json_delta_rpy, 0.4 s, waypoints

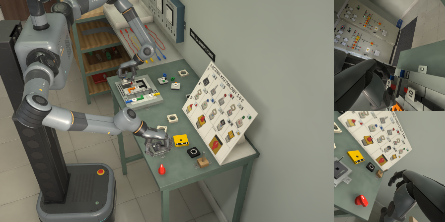R 541 -402 142, 17 -31 -93, 97 22 10, 39, tips 17 8 116, 27 84 117, 6 44 75, -13 40 67. L 357 201 57, -19 -38 -90, 97 -24 -10, 10, tips 17 -28 107, 25 -63 109, 6 -44 67, -13 -41 60. Camera 539 -1415 1292, 2 74 -67, 100 -4 -1

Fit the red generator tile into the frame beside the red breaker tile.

{"right": {"position": {"x": 0.1, "y": 0.1, "z": 0.1}, "grip": 0.40, "thumb": {"thumb_x": 0.1, "thumb_y": 0.0, "thumb_z": 0.0}, "index": {"index_x": -0.2, "index_y": 0.0, "index_z": 0.0}, "middle": {"middle_x": 0.0, "middle_y": 0.4, "middle_z": -0.7}, "ring": {"ring_x": -0.2, "ring_y": 0.0, "ring_z": -0.4}}, "left": {"position": {"x": -0.3, "y": -0.2, "z": -4.8}, "rotation": {"roll": -0.2, "pitch": 0.0, "yaw": 0.0}, "grip": 0.06, "thumb": {"thumb_x": 0.7, "thumb_y": -2.0, "thumb_z": -1.0}, "index": {"index_x": -0.1, "index_y": 3.7, "index_z": -1.7}, "middle": {"middle_x": 0.0, "middle_y": 0.0, "middle_z": -0.8}, "ring": {"ring_x": -0.1, "ring_y": 0.0, "ring_z": 0.1}}}
